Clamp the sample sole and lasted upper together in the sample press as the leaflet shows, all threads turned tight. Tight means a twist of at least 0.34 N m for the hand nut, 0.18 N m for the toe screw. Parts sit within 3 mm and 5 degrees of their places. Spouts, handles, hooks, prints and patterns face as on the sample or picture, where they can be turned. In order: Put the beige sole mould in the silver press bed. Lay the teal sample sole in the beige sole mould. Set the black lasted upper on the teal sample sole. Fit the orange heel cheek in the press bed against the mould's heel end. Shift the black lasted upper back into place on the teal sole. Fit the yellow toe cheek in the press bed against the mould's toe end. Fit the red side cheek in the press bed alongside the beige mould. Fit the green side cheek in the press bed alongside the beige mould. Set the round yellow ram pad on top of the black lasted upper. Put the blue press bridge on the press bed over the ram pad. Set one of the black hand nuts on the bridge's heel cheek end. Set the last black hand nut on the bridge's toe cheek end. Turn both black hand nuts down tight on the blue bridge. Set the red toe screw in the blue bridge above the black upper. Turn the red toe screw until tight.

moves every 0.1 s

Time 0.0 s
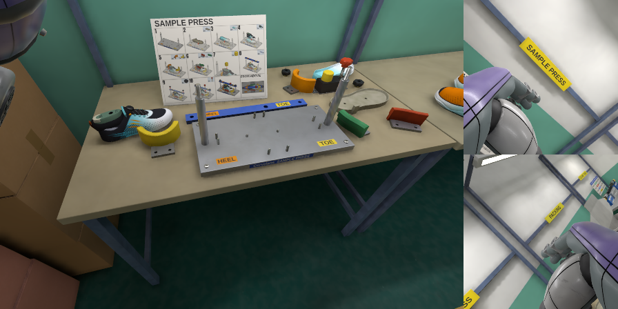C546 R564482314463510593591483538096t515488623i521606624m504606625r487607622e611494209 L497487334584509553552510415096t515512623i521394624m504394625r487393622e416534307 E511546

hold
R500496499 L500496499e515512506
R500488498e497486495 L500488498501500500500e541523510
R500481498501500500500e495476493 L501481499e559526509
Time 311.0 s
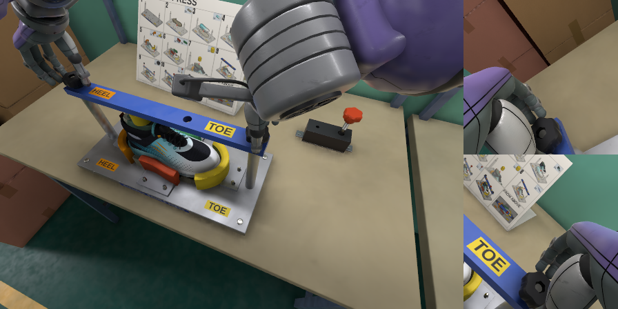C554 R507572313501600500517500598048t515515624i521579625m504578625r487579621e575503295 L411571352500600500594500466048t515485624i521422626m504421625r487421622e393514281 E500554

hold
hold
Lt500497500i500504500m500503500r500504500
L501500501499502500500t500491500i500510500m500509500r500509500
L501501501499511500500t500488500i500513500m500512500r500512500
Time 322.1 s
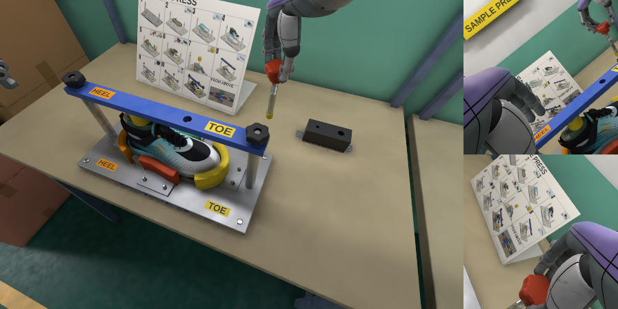C554 R512553336500600501475499597038t514519624i521572625m503573626r487566621e590499285 L419546304519594528446534423055t515488625i521418626m504418625r487418622e373538209 E500554

R449478488500484501500
R448477488500483501500e468487513
R449478487500484501500e467486511
R449479487500484500500e466488511
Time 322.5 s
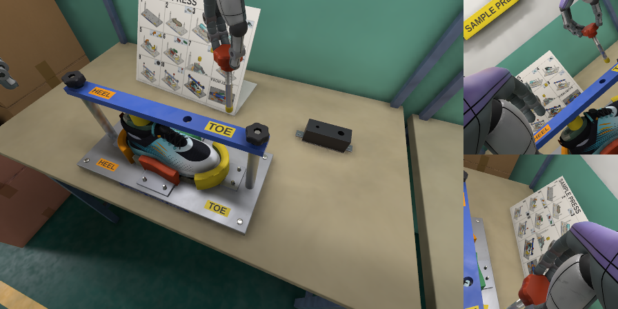C554 R491544331500600501454499589038t515519624i521572625m504573626r487566621e577494290 L419546304519594528446534423055t515488625i521418626m504418625r487418622e373538209 E500554

R451484488500485501500e467493511
R457492490500487501500e470499511
R473504494500491501500e481503508
R490512498
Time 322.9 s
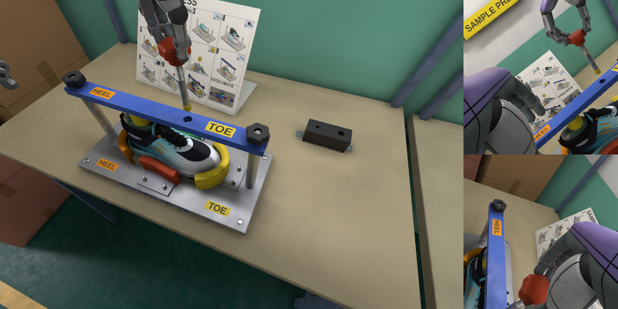C554 R474541326499600500439499579038t515519624i521572625m504573626r487566621e565492294 L419547304519594528446534423055t515488625i521418626m504418625r487418622e373538209 E500554

R500511500
hold
hold
hold
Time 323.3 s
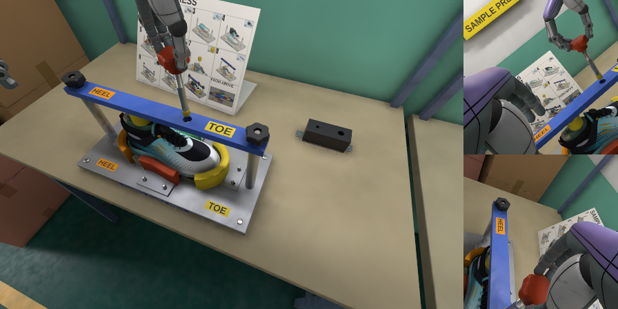C554 R474544326499600501438499578038t515519624i521572625m504573626r487566621e565493295 L419546304519594528446534423055t515488625i521418626m504418625r487418622e373538209 E500554

R499503499
R499506499
R500508499500500499500
R500507500
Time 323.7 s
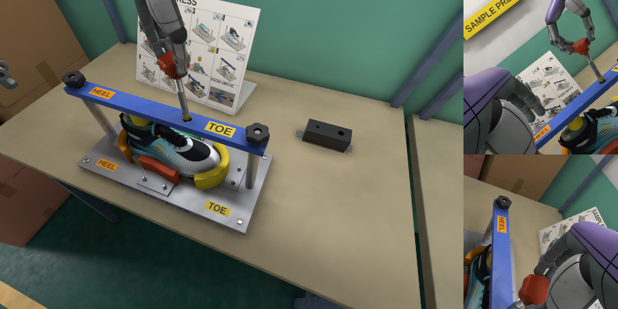C554 R474546326499600501438499579038t515519624i521572625m504573626r487566621e565494295 L419546304519594528446534423055t515488625i521418626m504418625r487418622e373538209 E500554

R500506500
R500505500
hold
R500501500
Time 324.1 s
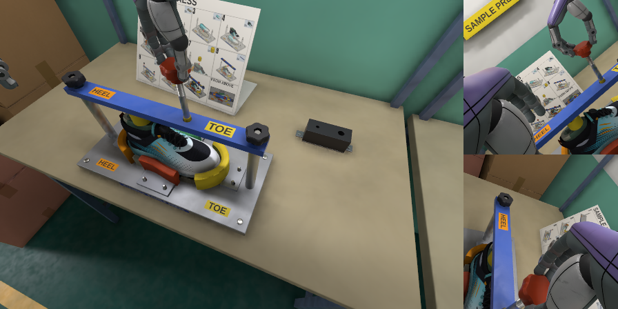C554 R474548326499600501438499579038t515519624i521572625m504573626r487566621e565495296 L419546304519594528446534423055t515488625i521418626m504418625r487418622e373538209 E500554

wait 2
R500505500
R500511500
R500518500
R500522500e500508504
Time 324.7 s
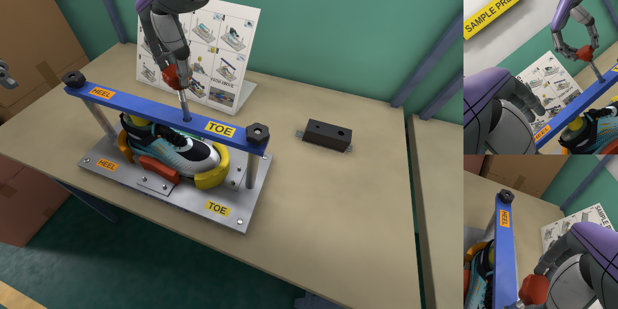C554 R474552326500600501438499579038t515519624i521572625m504573626r487566621e565497297 L419546304519594528446534423055t515488625i521418626m504418625r487418622e373538209 E500554

R500524499e499508504
R500524499t502527493m501490496e499508504
R500525500
R500524500
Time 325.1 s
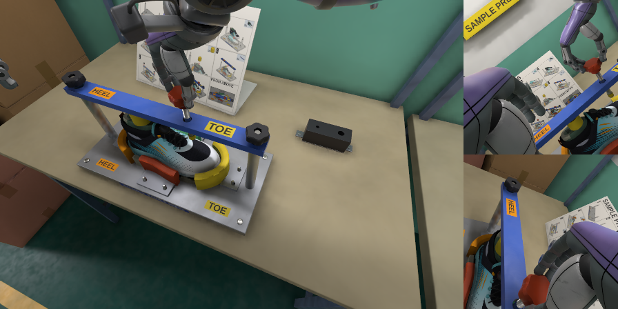C554 R474562326499600501438499579038t515519624i521572625m504573625r487566621e564501299 L419546304519594528446534423055t515488625i521418626m504418625r487418622e373538209 E500554

R500520500
R500515500
R500508500
R500503500
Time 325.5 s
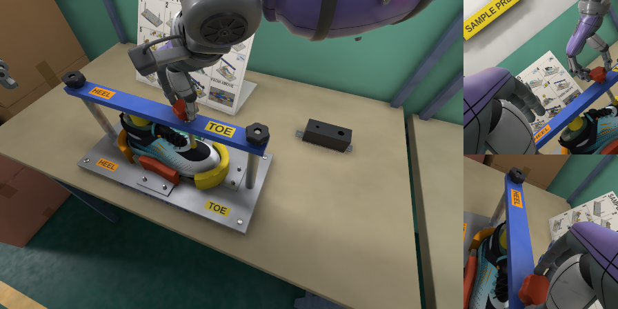C554 R474568326499600501438499579038t515519624i521572625m504572625r487566621e564504300 L419546304519594528446534423055t515488625i521418626m504418625r487418622e373538209 E500554

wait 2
Rt503539486i499476492m500487496
R500503500499502499500t504541485i499474492
R500503501499512499500i499474491
R500503501499524499500m501486495e480493502
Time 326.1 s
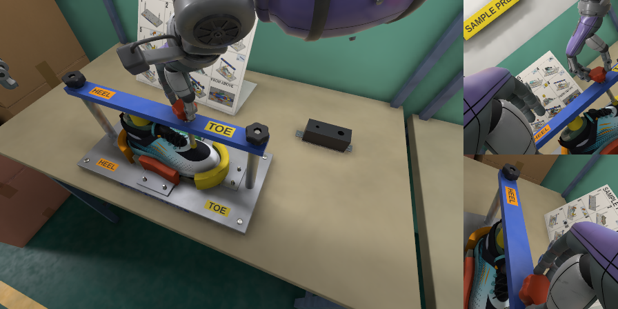C554 R474568326500600500447500585037t514519624i521571625m504572625r487566621e562504300 L419546304519594528446534423055t515488625i521418626m504418625r487418622e373538209 E500554

R500503502500537499500
R500503502500547500500e458487501
R501503502500552500500t506542484m501486496
R501503502500552499500
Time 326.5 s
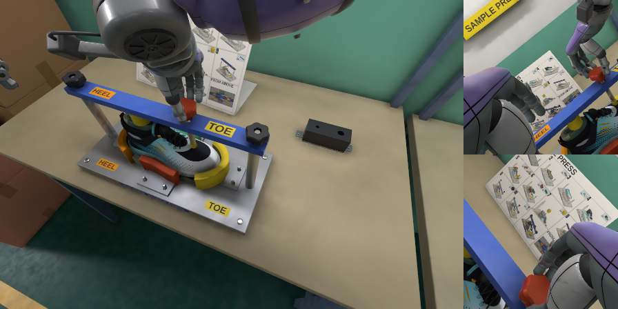C554 R474568327499600500508500600037t513519624i522571625m504572625r487566621e548500301 L419546304519594528446534423055t515488625i521418626m504418625r487418622e373538209 E500554

R501503502500552499500
R501503502500553499500e458523505
R501503501500552499500e463532506
R502503501500551500500
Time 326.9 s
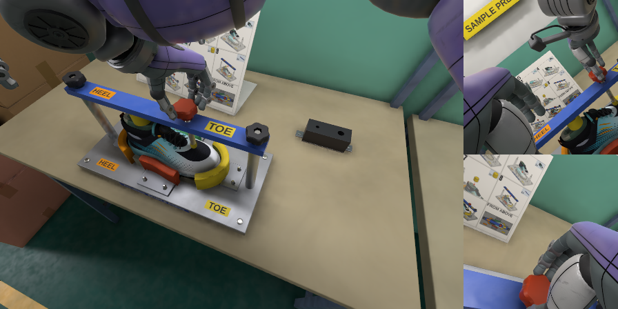C554 R474568327500600500572500569037t513519624i522571625m505572625r487566621e531507302 L419547304519594528446534423055t515488625i521418626m504418625r487418622e373538209 E500554

R502503501500545500500
R501503500500534499500t508542484
R501502500500521499500
L500500501
